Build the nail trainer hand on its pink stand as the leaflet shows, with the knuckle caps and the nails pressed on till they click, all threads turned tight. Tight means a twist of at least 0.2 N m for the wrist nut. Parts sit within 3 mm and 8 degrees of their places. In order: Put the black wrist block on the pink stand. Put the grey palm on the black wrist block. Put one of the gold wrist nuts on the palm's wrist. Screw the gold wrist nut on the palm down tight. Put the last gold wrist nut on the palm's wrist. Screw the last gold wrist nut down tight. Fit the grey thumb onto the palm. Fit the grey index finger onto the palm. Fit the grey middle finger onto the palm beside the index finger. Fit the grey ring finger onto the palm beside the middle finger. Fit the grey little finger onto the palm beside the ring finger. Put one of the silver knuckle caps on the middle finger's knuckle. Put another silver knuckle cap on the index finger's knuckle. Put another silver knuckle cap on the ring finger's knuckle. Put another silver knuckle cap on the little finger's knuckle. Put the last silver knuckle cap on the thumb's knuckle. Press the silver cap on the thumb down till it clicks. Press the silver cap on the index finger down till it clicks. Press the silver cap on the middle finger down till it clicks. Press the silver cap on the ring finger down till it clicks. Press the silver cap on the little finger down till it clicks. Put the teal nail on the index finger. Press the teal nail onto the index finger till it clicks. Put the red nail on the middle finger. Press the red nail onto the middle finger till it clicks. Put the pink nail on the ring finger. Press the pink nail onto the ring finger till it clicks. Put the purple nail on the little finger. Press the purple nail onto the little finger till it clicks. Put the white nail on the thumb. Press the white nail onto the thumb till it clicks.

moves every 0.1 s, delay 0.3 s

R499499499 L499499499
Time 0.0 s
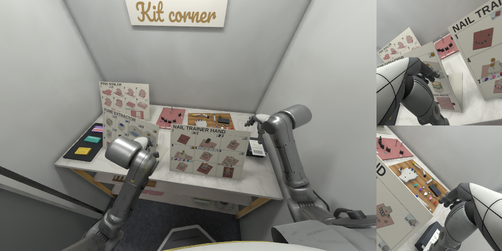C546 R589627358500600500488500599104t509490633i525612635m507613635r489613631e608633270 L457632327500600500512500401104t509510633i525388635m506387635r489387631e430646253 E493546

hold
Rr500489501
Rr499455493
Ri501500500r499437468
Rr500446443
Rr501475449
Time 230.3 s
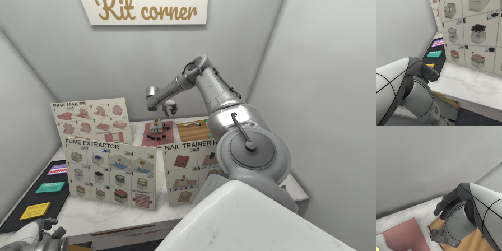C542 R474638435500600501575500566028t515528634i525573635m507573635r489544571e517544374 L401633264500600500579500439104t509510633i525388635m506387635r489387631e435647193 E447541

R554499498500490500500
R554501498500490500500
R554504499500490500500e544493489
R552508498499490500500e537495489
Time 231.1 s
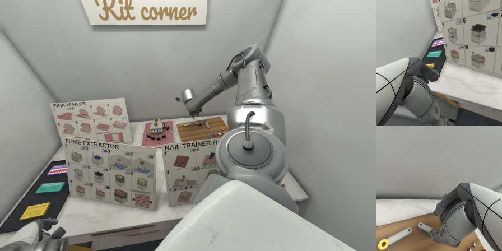C542 R518640435501600500551500586028t515528634i525572635m507573635r489544571e560535370 L400633264500600500579500439104t509510633i525388635m506387635r489387631e435647193 E447541

R502508499
R501501498
hold
hold
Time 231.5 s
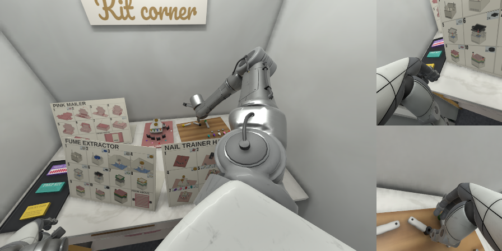C542 R526648435501600499544500590028t515528634i525572635m507573635r489544571e565537368 L400633264500600500579500439104t509510633i525388635m506387635r489387631e434647193 E447541

hold
hold
R499499500
R499499500
hold
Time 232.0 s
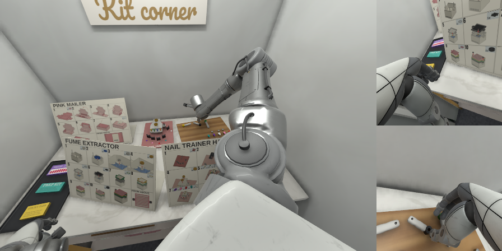C542 R526648435500600500544500590028t515528634i525572635m507573635r489544571e565537368 L400633264500600500579500439104t509510633i525388635m506387635r489387631e435647193 E447541

R500498499501500500500
hold
hold
R498501499
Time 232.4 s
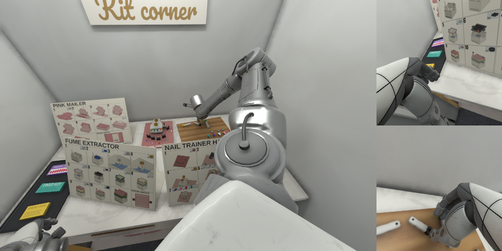C542 R526649435500600500544500590028t515528634i525572635m507573635r489544571e565537369 L400633264500600500579500439104t509510633i525388635m506387635r489387631e435647193 E447541

R495505501
R492510502
R491515502
R493517501
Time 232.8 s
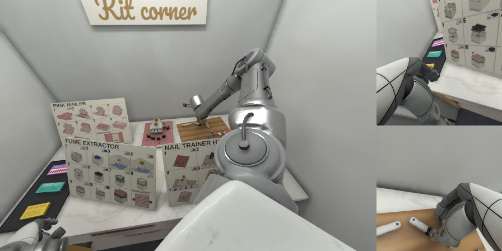C542 R525649435500600500544500590028t515528634i525572635m507573635r489544571e564538369 L400633264500600500579500439104t509510633i525388635m506387635r489387631e434647193 E447541

R497516500
R501513499
R501510498
R500505498
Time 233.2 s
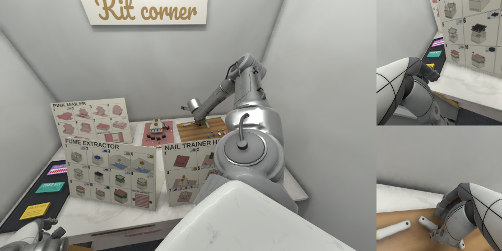C542 R522656436500600500544500590028t515528634i525572635m507573635r489544571e559542371 L400633264500600500579500439104t509510633i525388635m506387635r489387631e435647192 E447541

hold
R500499499
hold
hold
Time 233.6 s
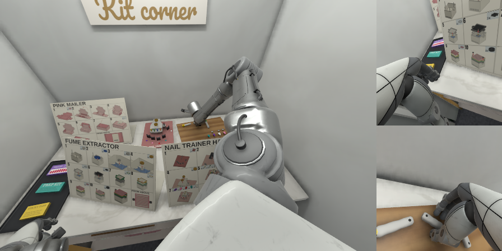C542 R522660436500600500544500590028t515528634i525572635m507573635r489544571e557545372 L400633264500600500579500439104t509510633i525388635m506387635r489387631e435647193 E447541

hold
Rt500502500i500498500m500499500
Rt501504500i500495500m500496500
hold
Rt501504500i500495500m500496500
Rt501503500i500495500m500496500
Rt500503500i500495500
